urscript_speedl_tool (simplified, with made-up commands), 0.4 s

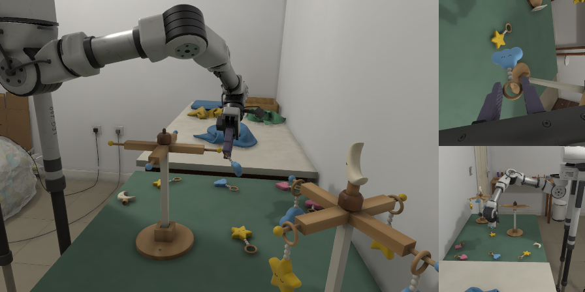R 35 275 817, -12 68 -72, -11 -73 -68, 31. Base. Camera 456, 1 30 95, 100 -5 0

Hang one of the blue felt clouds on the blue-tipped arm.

speedl(in_tool([-0.057, 0.042, -0.029, 0.04, 0.02, -0.72]), a=5)
rq_move(254)
set_base([0.000, 0.000, 0.000])
